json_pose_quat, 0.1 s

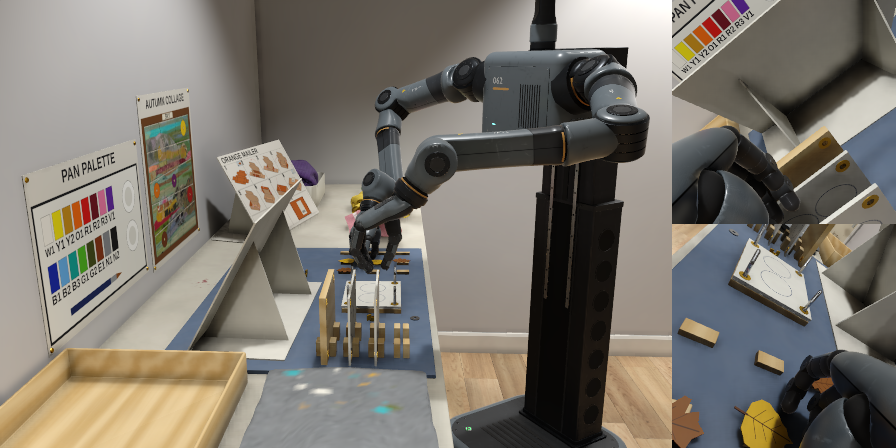R 450 -190 13, 0 -1 -100, 81 59 0, 27, tips 17 17 108, 27 77 109, 6 44 75, -13 40 66. L 688 254 180, 0 0 -100, -84 54 0, 13, tips 17 -32 123, 25 -61 125, 6 -61 125, -14 -61 121. Base. Camera 1277 1236 557, -44 -86 -26, -89 46 -2
{"right": {"position": [0.450, -0.190, 0.013], "rotation": [0.002, 0.455, 0.890, -0.003], "gripper": 0.027, "thumb": [0.017, 0.017, 0.108], "index": [0.027, 0.077, 0.109], "middle": [0.006, 0.044, 0.075], "ring": [-0.013, 0.040, 0.066]}, "left": {"position": [0.688, 0.254, 0.180], "rotation": [0.002, 0.478, -0.878, 0.002], "gripper": 0.013, "thumb": [0.017, -0.032, 0.123], "index": [0.025, -0.061, 0.125], "middle": [0.006, -0.061, 0.125], "ring": [-0.014, -0.061, 0.121]}, "base": [0.000, 0.000, 0.000]}

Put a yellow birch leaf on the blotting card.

{"right": {"position": [0.449, -0.189, 0.008], "rotation": [0.003, 0.455, 0.891, -0.002], "thumb": [0.017, 0.016, 0.109]}, "left": {"gripper": 0.012, "thumb": [0.016, -0.032, 0.123], "index": [0.025, -0.062, 0.125], "middle": [0.006, -0.060, 0.125], "ring": [-0.014, -0.062, 0.121]}}
